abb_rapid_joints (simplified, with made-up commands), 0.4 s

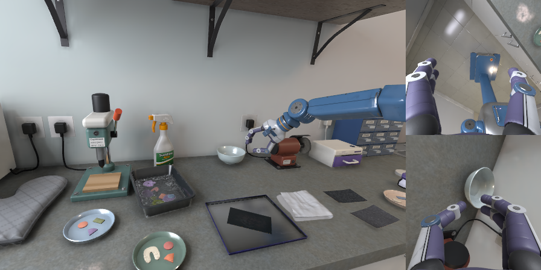R joints 151 63 63 -30 -33 -33, 623 -686 108, 69 -8 -71, 71 -8 70, 25, tips 0 -22 145, 12 21 146, -12 21 147. L joints 161 0 73 0 -88 90, 546 225 311, 0 0 -100, 0 -100 0, 126, tips 0 75 145, 12 -74 147, -12 -74 147. Torso joints 685. Camera 364 84 380, 53 -80 -29, -82 -56 5
T_ROB_R: MoveAbsJ [150.9,63.5,63.1,-30.4,-33.4,-32.8], v10, fine, tool0;
T_ROB_R: g_MoveTo 25.5;
T_ROB_R: Set_thumb [0.0,-21.7,145.0];
T_ROB_R: Set_index [11.5,21.0,146.2];
T_ROB_R: Set_middle [-11.5,20.7,146.8];
T_ROB_L: MoveAbsJ [161.2,0.0,72.7,0.0,-87.7,90.0], v10, fine, tool0;
T_ROB_L: g_MoveTo 126.1;
T_ROB_L: Set_thumb [0.0,75.2,145.4];
T_ROB_L: Set_index [11.5,-74.1,146.5];
T_ROB_L: Set_middle [-11.5,-74.1,146.5];
Set_torso [685.1];

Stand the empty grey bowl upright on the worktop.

T_ROB_R: MoveAbsJ [152.0,64.0,63.6,-32.5,-34.0,-31.6], v30, fine, tool0;
T_ROB_R: g_MoveTo 25.6;
T_ROB_R: Set_thumb [0.0,-22.7,145.0];
T_ROB_R: Set_index [11.5,20.8,146.2];
T_ROB_R: Set_middle [-11.5,20.6,146.8];
T_ROB_L: MoveAbsJ [161.4,0.0,72.9,0.0,-87.6,90.0], v10, fine, tool0;
